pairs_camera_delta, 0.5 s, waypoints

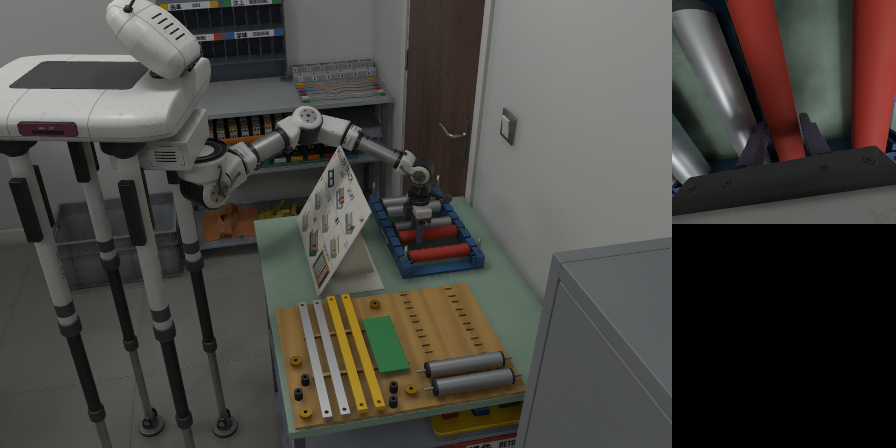R 250 34 2022, 1 84 54, 19 53 -83, 43. Base. Camera 1169, -2 -84 -54

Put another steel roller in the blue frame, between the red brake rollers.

position x=+0 y=-11 z=-9 rotation rx=-0.1 ry=+0.2 rz=-0.5 | base forward=+0 left=+0 turn_left=+0.0
